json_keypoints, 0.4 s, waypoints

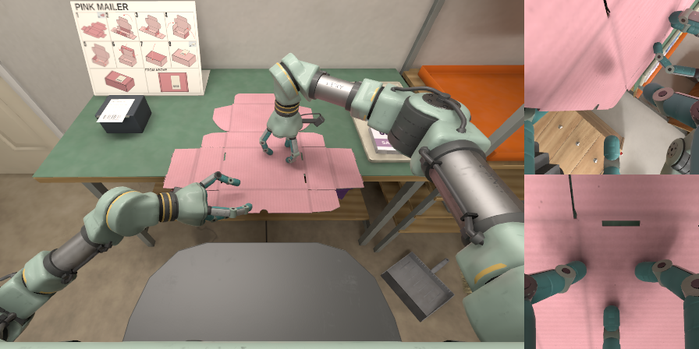R 582 -60 17, 1 0 -100, -87 50 0, 54, tips 0 -36 146, 30 17 145, -30 17 145. L 398 61 36, 37 -82 -44, 88 16 45, 70, tips 0 43 147, 37 -22 147, -37 -21 147. Base. Head 0 52. Camera 97 1 525, 61 0 -79, 0 -100 0
{"right": {"points": [581.5, -59.9, 136.6, 614.2, -78.2, 16.7, 550.0, -41.4, 16.4], "thumb": [0.0, -36.3, 146.0], "index": [29.7, 17.0, 145.3], "middle": [-29.9, 17.2, 145.4]}, "left": {"points": [353.5, 158.9, 89.2, 437.4, 68.0, 55.9, 358.4, 54.0, 15.8], "thumb": [0.0, 42.9, 147.0], "index": [37.5, -21.6, 146.6], "middle": [-36.6, -21.0, 146.8]}, "base": [0.0, 0.0, 0.000], "head": [0.000, 0.908]}

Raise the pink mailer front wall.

{"right": {"points": [581.8, -60.0, 125.6, 618.5, -81.1, 5.6, 545.2, -39.2, 5.5], "thumb": [0.0, -38.8, 147.0], "index": [34.9, 20.1, 147.2], "middle": [-34.4, 19.7, 147.4]}, "left": {"points": [369.7, 151.6, 135.9, 454.1, 64.4, 94.7, 374.2, 51.5, 56.0], "thumb": [0.0, 42.9, 147.1], "index": [37.4, -21.3, 146.7], "middle": [-37.1, -21.2, 146.8]}}
